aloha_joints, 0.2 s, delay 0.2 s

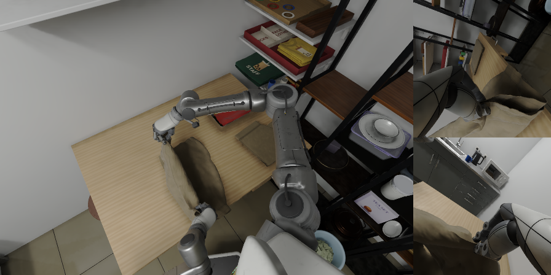R joints 62 75 -66 105 109 -38 -35, 658 -284 267, 13 12 -98, 42 89 16, 0, tips 16 37 135, 27 49 134, 7 55 136, -11 51 132. L joints 43 18 -92 129 0 -67 7, 346 -163 150, 56 -17 -81, 22 97 -5, 0, tips 17 -39 135, 19 -55 135, 8 -52 136, -12 -51 132. Torso joints 827. Base. Camera 184 27 1087, 34 -45 -83, -79 -62 2
[0.756, 0.313, -1.610, 2.245, -0.005, -1.174, 0.124, 0.00, 0.017, -0.039, 0.135, 0.019, -0.055, 0.135, 0.008, -0.052, 0.136, -0.012, -0.051, 0.132, 1.083, 1.315, -1.155, 1.828, 1.911, -0.666, -0.610, 0.00, 0.016, 0.037, 0.135, 0.027, 0.049, 0.134, 0.007, 0.055, 0.136, -0.011, 0.051, 0.132, 0.827, 0.000, 0.000, 0.000]

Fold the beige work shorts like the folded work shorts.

[0.784, 0.260, -1.628, 2.200, 0.026, -1.181, 0.131, 0.00, 0.021, -0.070, 0.122, 0.021, -0.038, 0.129, 0.006, -0.043, 0.131, -0.012, -0.052, 0.131, 0.992, 1.361, -1.082, 1.794, 2.040, -0.667, -0.786, 0.00, 0.020, 0.067, 0.123, 0.020, 0.037, 0.128, 0.006, 0.047, 0.132, -0.011, 0.051, 0.132, 0.828, 0.000, 0.000, 0.000]
